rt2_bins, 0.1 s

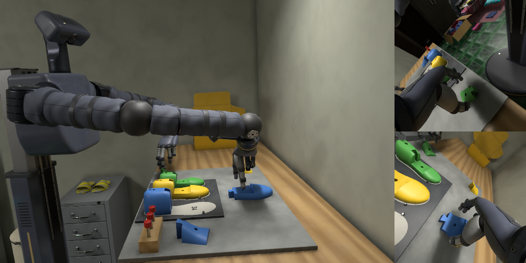R 663 -89 71, 0 0 -100, -9 100 0, 75, tips 15 2 125, 24 91 125, 6 92 125, -10 41 66, -21 39 60. L 373 140 72, 0 0 -100, 25 97 0, 57, tips 15 -11 125, 24 -83 126, 6 -83 126, -10 -40 66, -22 -39 59. Camera 608 -1006 402, -8 98 -17, 100 7 -6

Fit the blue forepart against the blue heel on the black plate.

0 128 128 122 128 128 128 55 128 128 128 128 128 128 128 128 128 128 128 128 128 128 128 128 128 128 128 128 128 102 128 128 128 128 128 128 128 128 128 128 128 128 128 128 128
